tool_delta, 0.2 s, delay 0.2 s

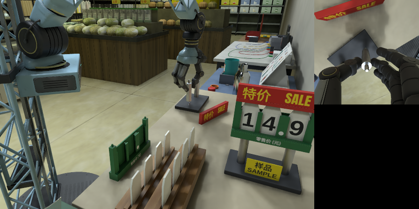R 151 343 1017, 0 100 0, -91 0 -43, 19, tips 0 -23 176, 30 31 178, 0 19 180, -30 31 178. Camera 466, 0 40 92, 100 0 0

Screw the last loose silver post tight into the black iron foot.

R505500504500500500485t500511496i500500500m500482493r500500500
